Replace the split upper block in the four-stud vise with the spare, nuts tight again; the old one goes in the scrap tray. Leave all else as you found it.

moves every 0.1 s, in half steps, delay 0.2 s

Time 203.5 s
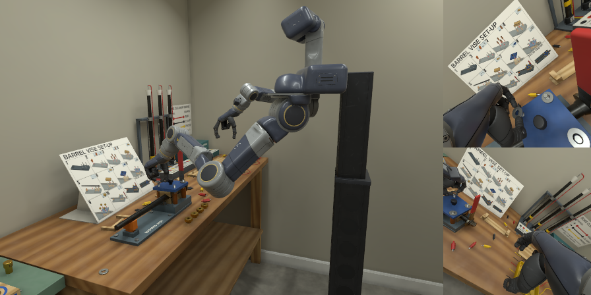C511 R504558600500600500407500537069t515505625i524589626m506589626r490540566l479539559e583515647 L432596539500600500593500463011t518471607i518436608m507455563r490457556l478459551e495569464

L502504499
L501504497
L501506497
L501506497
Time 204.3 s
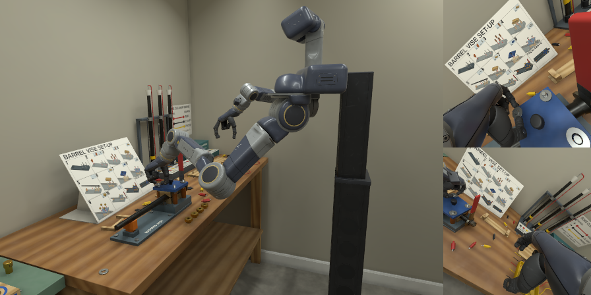C511 R504558600500600500407500537069t515505625i524589626m506589626r490540566l479539559e583515647 L432599539500600500593500463011t518471607i518436608m507455563r490457556l478459551e496570464

hold
hold
hold
L501500497t499498499i500503498
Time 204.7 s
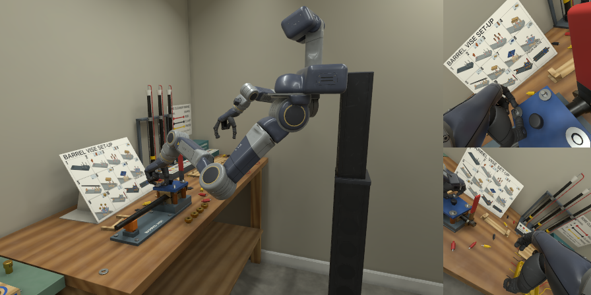C511 R504558600500600500407500537069t515505625i524589626m506589626r490540566l479539559e583515647 L432600539500600500593500463011t518471607i518436608m507455563r490457556l478459551e497571464

Lt499500500i500501500
Lt500502500i500498500
Lt500503500i500497500
Lt500505500i500494500m500500501r500501501l500500501
Lt499506501i499493500m500501505r500502504l500501504
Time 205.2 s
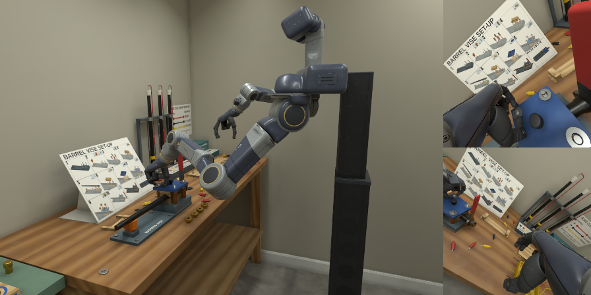C511 R504558600500600500407500537069t515505625i524589626m506589626r490540566l479539559e583515647 L432600539500600500593500463012t518472607i518436608m507455563r490457556l478459551e497571464

Lt499504500m500502507l500501503
Lm500501507r500501506l501502505
Lm500500506l501500503
Lr500500504l500500503
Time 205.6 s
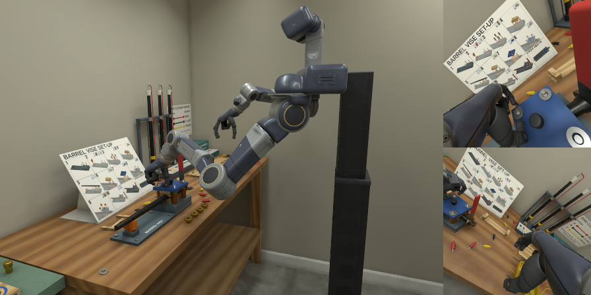C511 R504558600500600500407500537069t515505625i524589626m506589626r490540566l479539559e583515647 L432600539500600500593500463021t517478607i517429608m507456566r490459558l478459553e497571464

Ll500500502
Lm500500501r500500502
L502496499l501500501
L502494499r500500501l501500501
L502490499r500501501
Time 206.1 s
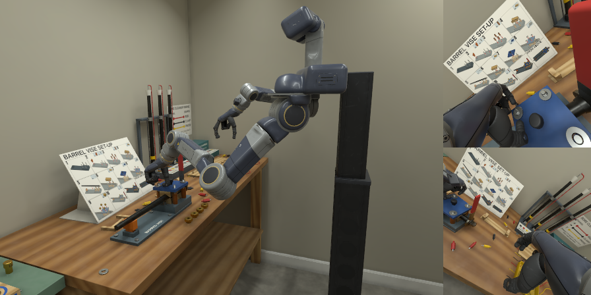C511 R504558600500600500407500537069t515505625i524589626m506589626r490540566l479539559e583515647 L432600539500600500593500463022t517479607i517427608m507456573r490459564l478460558e497571464

L501488497
L501472491l500501501
L500446479e484476488
L495444449500498500500
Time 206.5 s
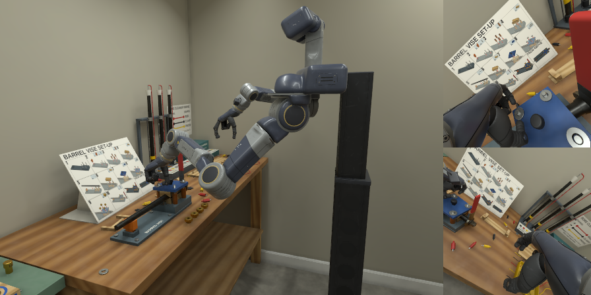C511 R504558600500600500407500537069t515505625i524589626m506589626r490540566l479539559e583515647 L432599539500600500593500463022t517479607i517427608m507457574r490460566l479460559e496570464

L492472408500494500500
L488496380500492500500
L487504372500494500500e541516437
L488510374500494500500e540512441
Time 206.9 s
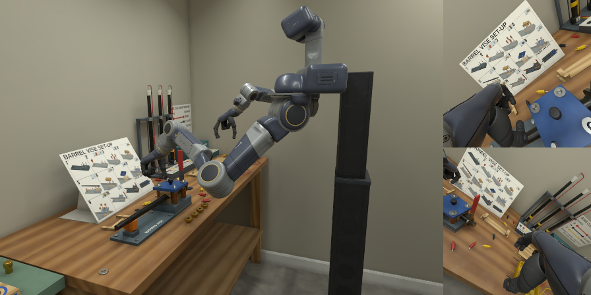C511 R504558600500600500407500537069t515505625i524589626m506589626r490540566l479539559e583514647 L431590531500600500593500464022t517479607i517427608m507457574r490460566l478461560e496569458

L486516376499492498500e543512451
L485522379499490498500e542512462
L483530380498488501500e542512468
L481534380500486500500e537512472
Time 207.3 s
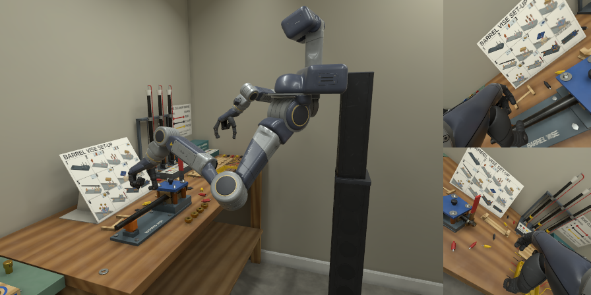C511 R504557600500600500407500537069t515505625i524589626m506589626r490540566l479539559e583515647 L427592500500600501595500470022t517479607i517427608m507457574r490460566l478461560e506572445

L481534380500486500500e532508475
L483534380500486500500e527504479
L484534381498488501500e521498481
L482534382498488501500e515494481
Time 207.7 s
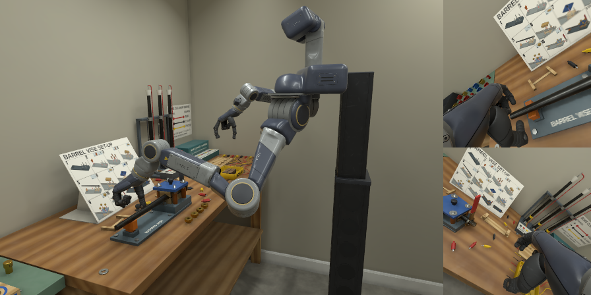C511 R504558600500600500407500537069t515505625i524589626m506589626r490540566l479539559e583515647 L423598477500600501598500478022t517479607i517427608m507457574r490460566l478461560e515575438

L482532384501486502500e507490481
L485534393501486502500
L488536407498488501500
L490542434498492501500
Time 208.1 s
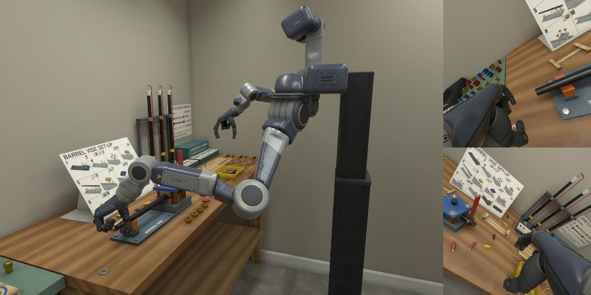C511 R504557600500600500407500537069t515505625i524589626m506589626r490540566l479539559e583515647 L418607448500600501599500489022t517479607i517427608m507457574r490460566l478461560e518574433

L496548466498494501500
L501546489
L502534499
L503518501501498502500
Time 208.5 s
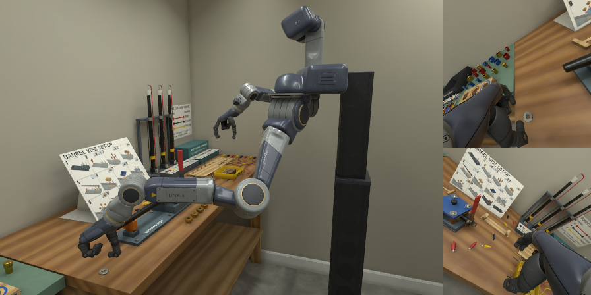C511 R503557600500600500407500537069t515505625i524589626m506589626r490540566l479539559e583515647 L415617433500600500600500496022t517479607i517427608m507457574r490460566l478461560e518573433

L503506501
hold
hold
hold
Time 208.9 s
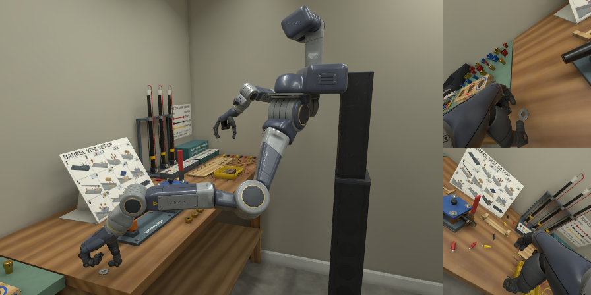C511 R504557600500600500407500537069t515505625i524589626m506589626r490540566l479539559e583515647 L415622432500600500600500497022t517479607i517427608m507457574r490460566l478461560e518574434

hold
L503498501
L503498503
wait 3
L502500499
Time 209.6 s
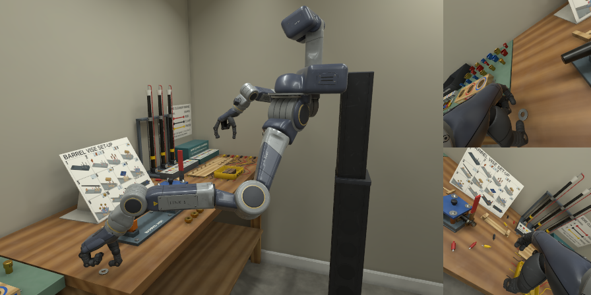C511 R504557600500600500407500537069t515505625i524589626m506589626r490540566l479539559e583514647 L415622433500600500600500497022t517479607i517427608m507457574r490460566l478461560e518575434

L502504499
L503508501
L503508501
L502508499
L502508499
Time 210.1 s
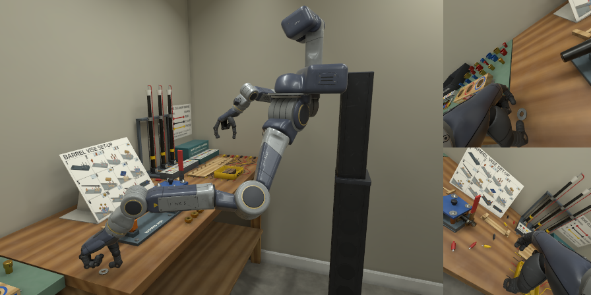C511 R504557600500600500407500537069t515505625i524589626m506589626r490540566l479539559e583515647 L415624433500600500600500497022t517479607i517427608m507457574r490460566l478461560e519575435

L501508502
L501506502
L502506499
L502506499
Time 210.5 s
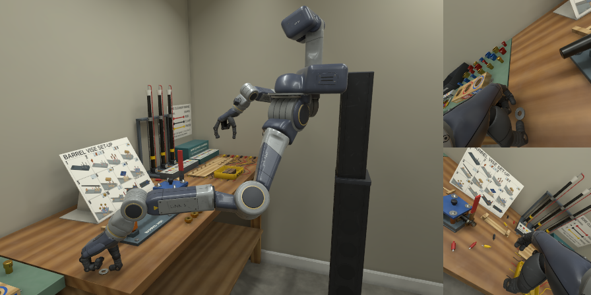C511 R504557600500600500407500537069t515505625i524589626m506589626r490540566l479539559e583515647 L415625433500600501600500497022t517479607i517427608m507457574r490460566l478461560e518575435

L503504501
L503502501
hold
L502502499
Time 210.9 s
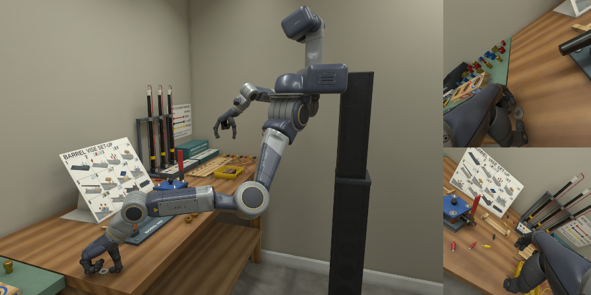C511 R504557600500600500407500537069t515505625i524589626m506589626r490540566l479539559e583515647 L415627433500600501600500497022t517479607i517427608m507457574r490460566l478461560e518575436

hold
hold
Lt500496500i500504500
Lt500495500i500505500
hold
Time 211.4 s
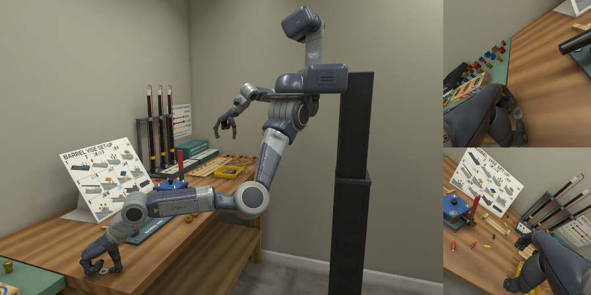C511 R504557600500600500407500537069t515505625i524589626m506589626r490540566l479539559e583514647 L415627433500600500600500497022t517479607i517428608m507457574r490460566l478461560e518575436

Li500505501
L503502501t500498500i500505501
Li501505500
Lt501497500i501505500
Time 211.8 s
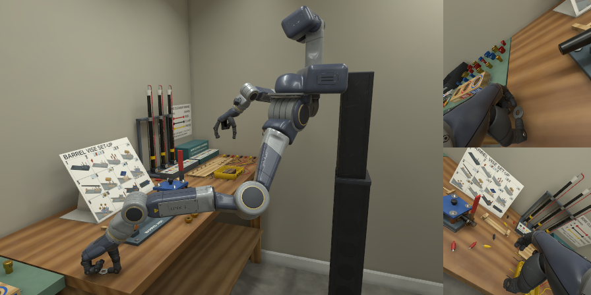C511 R504557600500600500407500537069t515505625i524589626m506589626r490540566l479539559e583515647 L415627433500600500600500497014t517474607i517434608m507457574r490460566l478461560e518575436

Lt500501500i500501500
Lt500498499i500502499m500500499r500499499l501499499
L503500501t500497498i500503498m500500497r500500497l501500497
L502500499t501496499i501504499l501500497
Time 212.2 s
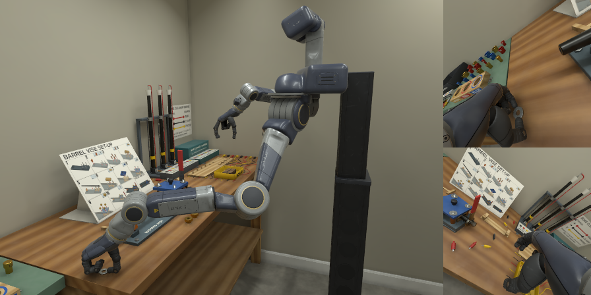C511 R504557600500600500407500537069t515505625i524589626m506589626r490540566l479539559e583515647 L415627433500600500600500497012t517473607i518437608m507457574r490460566l478461560e518575436

L502500499m500500497r500500497l500500497
Lm500500497r500500497l500500497
Lm500500497
Lm500500497r500499497l500499498
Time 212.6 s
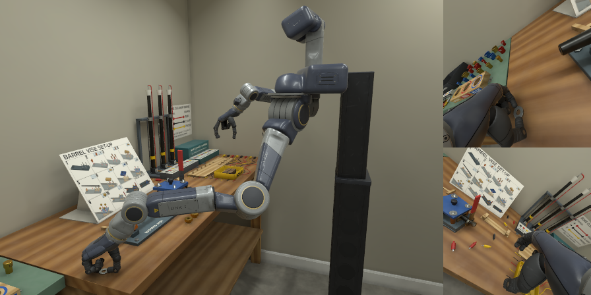C511 R504557600500600500407500537069t515505625i524589626m506589626r490540566l479539559e583515647 L415627433500600500600500497011t518472607i518436608m507456570r490460562l479461556e518575436

L502498499
L502494499m500499498
L502488499
L503482501t499498498r500499499l500499499
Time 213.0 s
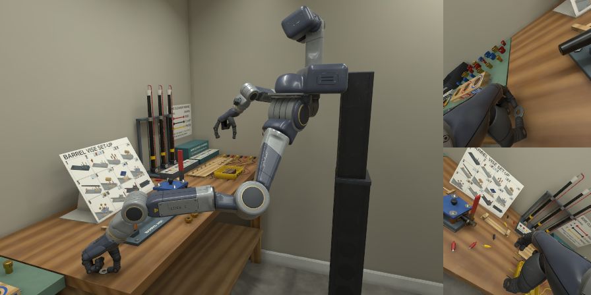C511 R504557600500600500407500537069t515505625i524589626m506589626r490540566l479539559e583515647 L415627433500600500600500497011t518472607i518436608m507456567r490459559l478460554e518575436

L503478501t499500499i500503499
L502476499i500503498m500501501r500499500l501500501
L503468501r500500501
L505450509t500499499m500500502
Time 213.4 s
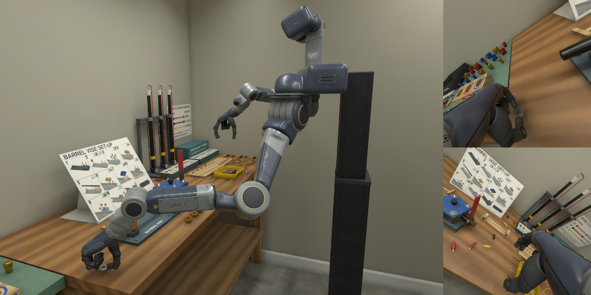C511 R503557600500600500407500537069t515505625i524589626m506589626r490540566l479539559e583515647 L415624433500600500600500497011t518472607i518436608m507455566r490458559l478459553e519575435

L509434522500502500500
L521436554
L531448587499504498500e511512507
L537462604e511516513
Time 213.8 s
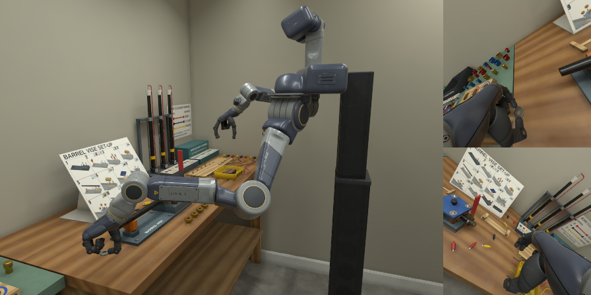C511 R503557600500600500407500537069t515505625i524589626m506589626r490540566l479539559e583514647 L416614435500600500600500497011t517472607i518437608m507456568r490458560l479460554e519574434

L539468609500502500500t500498499i501504499m500500499e507518521
L537470610500502500500t500497499m500500498r500500499l500500499e501516525
L538472608i501505498m500500497r500499498e493512525
L538472608501504497500t500497498m500500497l500499498e486508523
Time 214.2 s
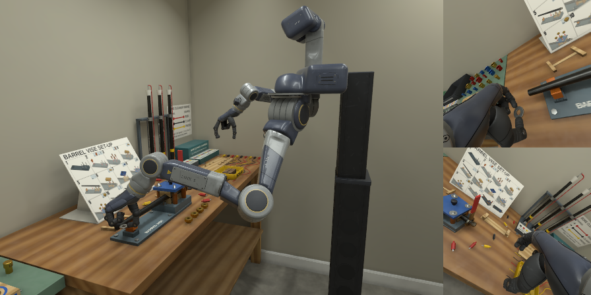C511 R504557600500600500407500537069t515505625i524589626m506589626r490540566l479539559e583514647 L424604459499600500600501495011t518472607i518437608m507456568r490458560l479460554e522578437

L538470608r500499498e480504523
L538470608500502500500m500499498r500499498l500499498e474500525
L538472608500502500500e469496529
L538472608500504500500e461492531
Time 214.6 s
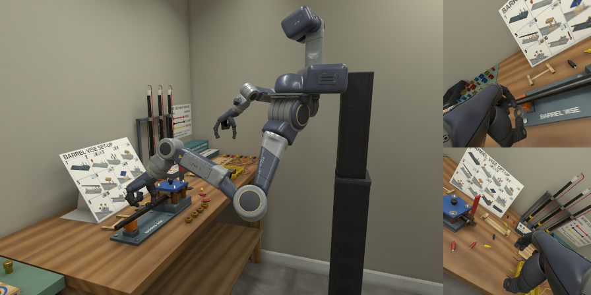C511 R504557600500600500407500537069t515505625i524589626m506589626r490540566l479539559e583515647 L433598483500600500600500493011t518472607i518436608m507456564r490457557l478459552e519580442

L538472608e454490535
L537476606e452488542
L537482604501504497500e454484546
L535488598e461486548
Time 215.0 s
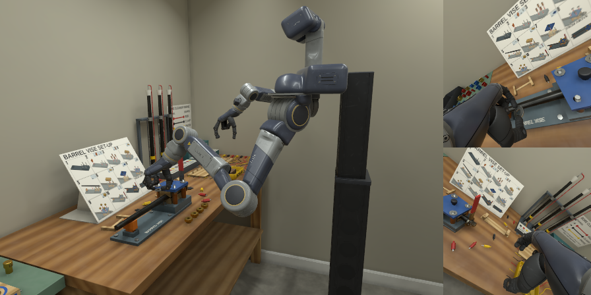C511 R504558600500600500407500537069t515505625i524589626m506589626r490540566l479539559e583515647 L441592506500600500600500491011t518472607i518436608m507455563r490457556l478458551e512579449

L531496587500504500500e468488546
L525510568
L519520547
L511522522502502499500t499500499i501504498m500501501r500500501l500500501
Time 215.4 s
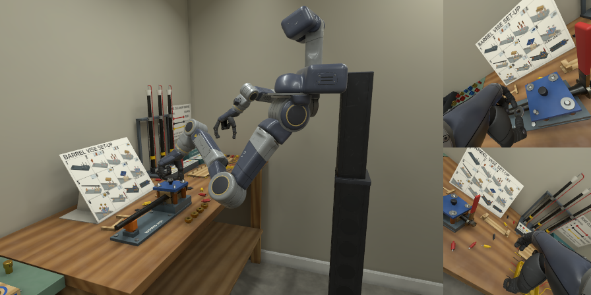C511 R504558600500600500407500537069t515505625i524589626m506589626r490540566l479539559e583514647 L448590527500600499599500489011t518472607i518436608m507455563r490457556l478458551e504576460

L504520505m500501502r500501502l501501502
L501514497m500501503r500501503
Lt499499499i500503499m500501503l501501502
hold
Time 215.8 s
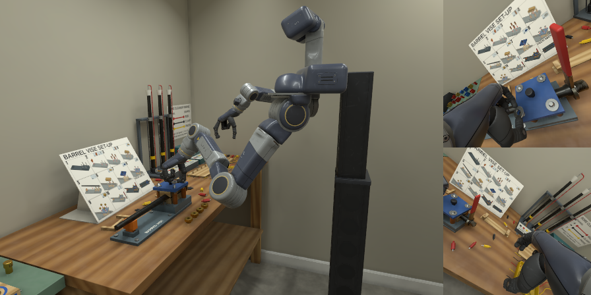C511 R504558600500600500407500537069t515505625i524589626m506589626r490540566l479539559e583514647 L450595532501600500599499488012t517473607i518437608m507456565r490458558l479459553e504578463

hold
hold
hold
L501498496
hold
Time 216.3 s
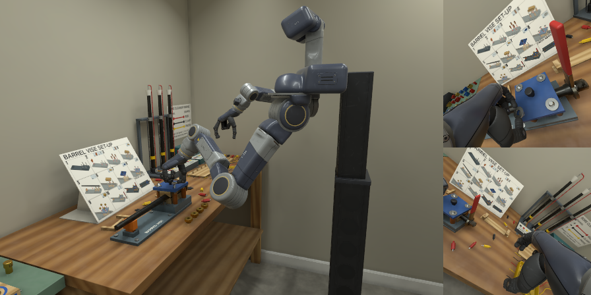C511 R504558600500600500407500537069t515505625i524589626m506589626r490540566l479539559e583514647 L450595531501600500599499488011t517472607i518437608m507456567r490458560l479459554e505578463

hold
hold
L500502500
hold
L501504497
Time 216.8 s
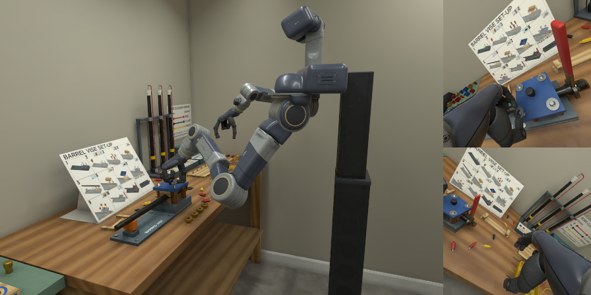C511 R504558600500600500407500537069t515505625i524589626m506589626r490540566l479539559e583514647 L450595531501600500599499488011t517472607i518437608m507456567r490458560l479459554e505578463

L501504497
L501504497
L502504499
L502506499
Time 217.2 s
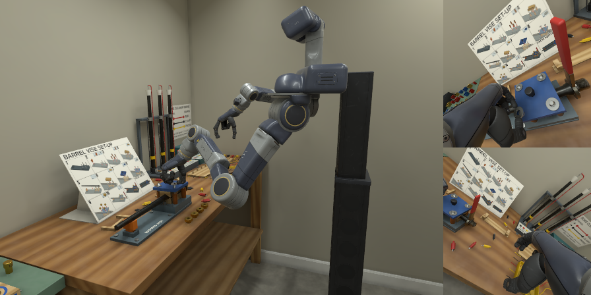C511 R504558600500600500407500537069t515505625i524589626m506589626r490540566l479539559e583514647 L450596531501600500599499488011t517472607i518437608m507456567r490458560l479459554e505578463

L502506499
L501504497
L501504497
L501506497
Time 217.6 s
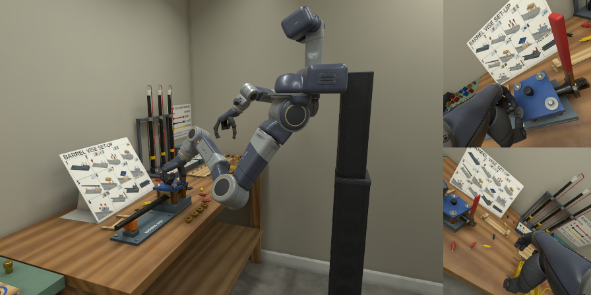C511 R504558600500600500407500537069t515505625i524589626m506589626r490540566l479539559e583514647 L450597531501600500599499488011t517472607i518437608m507456567r490458560l479459554e506579463

L501508497
L501506497
L501506497
hold
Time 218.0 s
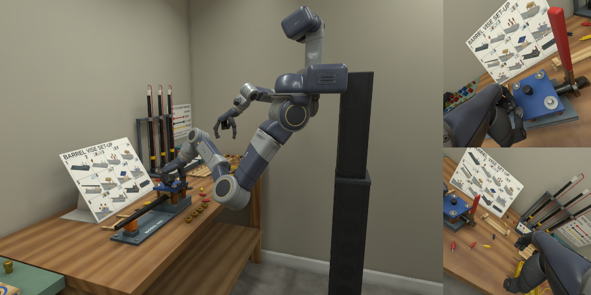C511 R504558600500600500407500537069t515505625i524589626m506589626r490540566l479539559e583514647 L450599531501600500599499488011t517473607i518437608m507456567r490458560l479459554e507580462

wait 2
Li500501499
Lt500499500i500501500
L501498497t500502500i500498500
Lt500504500i500497500
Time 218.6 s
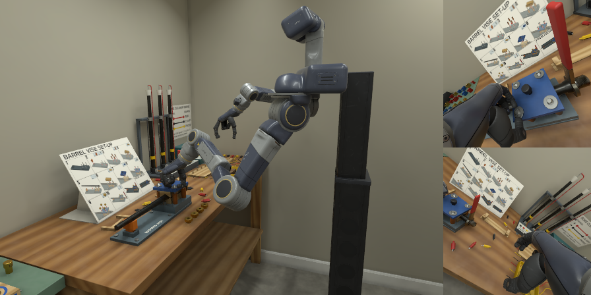C511 R504558600500600500407500537069t515505625i524589626m506589626r490540566l479539559e583514647 L450600531501600500599499488011t517472607i518437608m507456567r490458560l479459554e507580462

L502498499t499505500i499495500
Lt498510501i498488500m500500503r500500502l500500502
Lt499507500m500500505l500501504
Lm500500505l500501504
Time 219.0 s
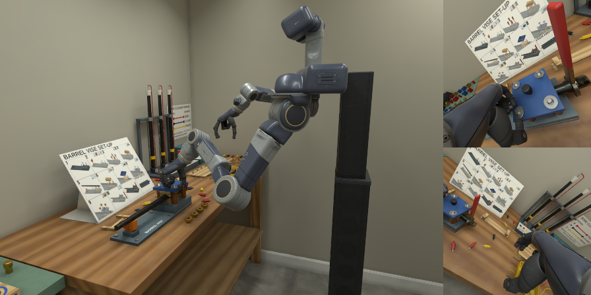C511 R504558600500600500407500537069t515505625i524589626m506589626r490540566l479539559e583514647 L450600531501600500599499488018t516477607i517433608m507456567r490458560l479459554e507580462

Lt501500499m500500504r499500502l500501503
hold
L501498497r500500502l500500501
L501496497r500500502
L501494497
